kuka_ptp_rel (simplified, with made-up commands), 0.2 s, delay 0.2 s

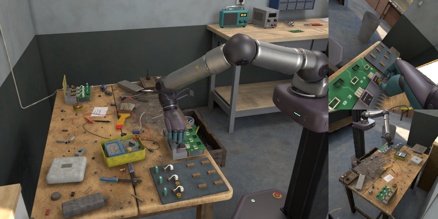R joints -7 73 -47 73 -104 -89 28, 559 -65 59, 0 0 -100, -12 99 0, 0, tips 13 36 123, 16 58 125, 7 44 73, -10 41 66, -21 40 59. Torso joints 692. Base. Camera 860 867 714, -22 -86 -46, -97 25 -1

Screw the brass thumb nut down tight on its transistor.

PTP_REL {A1 0.01, A2 0.03, A3 0.01, A4 -0.06, A5 0.00, A6 0.00, A7 0.04}
GRIP(9.9)
SET_thumb({thumb_x -3.9, thumb_y -0.8, thumb_z 0.1})
SET_index({index_x 3.9, index_y 0.5, index_z 0.1})
